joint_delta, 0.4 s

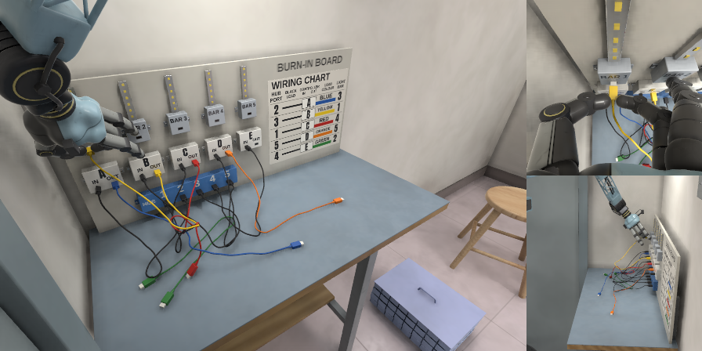R joints -30 70 31 77 74 -45 22, 767 621 262, 67 11 -73, 17 -99 1, 7, tips 0 -17 159, 30 95 176, 0 13 160, -30 95 176. Torso joints 773. Camera 147 392 505, 83 -22 -51, -27 -96 -3

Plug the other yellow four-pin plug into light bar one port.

R489510500472533475469493t500518488i500500500m500473481r500500500
